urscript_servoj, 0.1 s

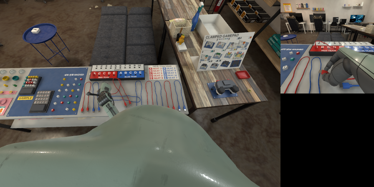R joints -50 0 100 -15 -53 67, 454 434 37, 3 56 -83, 100 -3 1, 2, tips 20 40 148, 22 68 150, 8 54 76, -13 50 68. Torso joints 616. Base. Camera 93 15 846, 45 10 -88, 23 -97 0
servoj([-0.8746, 0.0031, 1.7392, -0.2583, -0.9166, 1.1772])
rq_move(251)
set_thumb([0.020, 0.040, 0.148])
set_index([0.022, 0.068, 0.150])
set_middle([0.008, 0.054, 0.076])
set_ring([-0.013, 0.050, 0.068])
set_torso([0.616])
set_base([0.000, 0.000, 0.0000])

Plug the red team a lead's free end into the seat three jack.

servoj([-0.8455, 0.0208, 1.8117, -0.1936, -0.9548, 0.9657])
rq_move(255)
set_thumb([0.021, 0.046, 0.147])
set_index([0.023, 0.061, 0.149])
set_ring([-0.013, 0.051, 0.067])
set_base([0.000, 0.000, 0.0001])
